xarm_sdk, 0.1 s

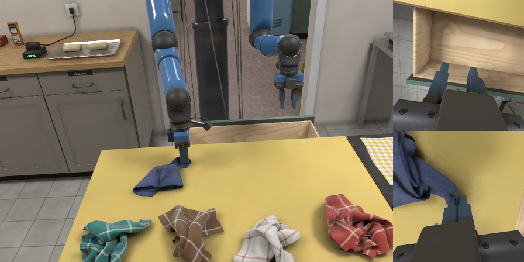R 619 -120 824, 2 0 -100, -100 -6 -2, 5. L 412 269 890, 13 0 -99, -1 -100 0, 34. Base. Camera 1581 -21 1547, -84 -4 -54, 0 100 -7
right.set_servo_cartesian([619.5, -119.5, 823.6, -178.6, -0.1, -86.7])
right.set_gripper_position(49)
left.set_servo_cartesian([412.2, 268.9, 889.9, -179.8, -7.7, -0.4])
left.set_gripper_position(306)
base.move(0.0, 0.0, 0.0)

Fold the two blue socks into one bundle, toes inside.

right.set_servo_cartesian([608.4, -118.0, 825.0, -179.6, -0.1, -89.8])
right.set_gripper_position(0)
left.set_servo_cartesian([409.8, 269.1, 890.9, -179.8, -7.9, -0.4])
base.move(-0.3, 0.0, 0.0)
